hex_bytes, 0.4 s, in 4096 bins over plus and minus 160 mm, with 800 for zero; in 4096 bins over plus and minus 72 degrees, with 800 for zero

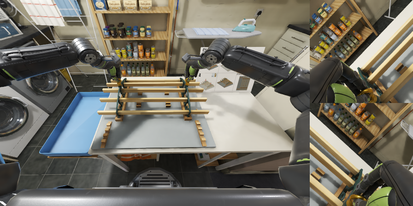R 187 357 475, -1 100 0, -15 0 99, 0, tips 16 40 123, 22 52 125, 3 55 125, -12 49 122, -27 50 109. L -208 358 470, 0 100 -1, -21 -1 -98, 0, tips 16 -42 123, 21 -53 125, 4 -54 124, -12 -49 122, -28 -50 110. Base. Head 0 50. Camera 546, 0 77 64, 100 0 0

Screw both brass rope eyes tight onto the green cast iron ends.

7F88197FE7F580ABCCFFF8008008008008008008008008008008008008008008007F780E7F5803802BC5FFF800800800800800800800800800800800800800800800800800800800800
